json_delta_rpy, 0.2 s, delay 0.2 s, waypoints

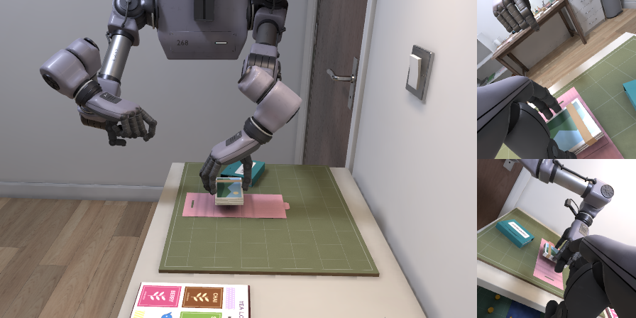R 550 -190 127, 8 25 -97, 30 92 26, 25, tips 15 19 109, 23 74 110, 5 44 74, -11 40 66, -27 37 59. L 638 16 59, -1 1 -100, 13 99 1, 58, tips 16 -9 125, 24 -82 126, 5 -82 125, -14 -80 121, -34 -77 110. Base. Camera 1534 -102 512, -91 14 -40, 14 99 3

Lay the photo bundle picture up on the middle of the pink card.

{"right": {"position": {"x": -0.7, "y": -0.1, "z": 0.3}, "grip": 0.25, "thumb": {"thumb_x": 0.3, "thumb_y": 0.6, "thumb_z": -0.5}, "index": {"index_x": 0.0, "index_y": 0.6, "index_z": 0.7}, "middle": {"middle_x": 0.0, "middle_y": 0.1, "middle_z": 0.5}, "ring": {"ring_x": -0.1, "ring_y": 0.1, "ring_z": -0.3}, "little": {"little_x": 0.0, "little_y": 0.3, "little_z": 0.0}}, "left": {"position": {"x": 1.9, "y": -1.4, "z": -8.5}, "rotation": {"roll": -0.5, "pitch": -0.5, "yaw": -0.2}, "grip": 0.45, "thumb": {"thumb_x": -0.9, "thumb_y": -12.1, "thumb_z": -1.0}, "index": {"index_x": -0.9, "index_y": 5.9, "index_z": -0.4}, "middle": {"middle_x": 0.0, "middle_y": 5.6, "middle_z": -1.3}, "ring": {"ring_x": 0.0, "ring_y": 1.4, "ring_z": -0.1}, "little": {"little_x": -0.4, "little_y": 0.2, "little_z": 0.0}}, "base": {"forward": -0.1, "left": 0.1, "turn_left": 0.0}}
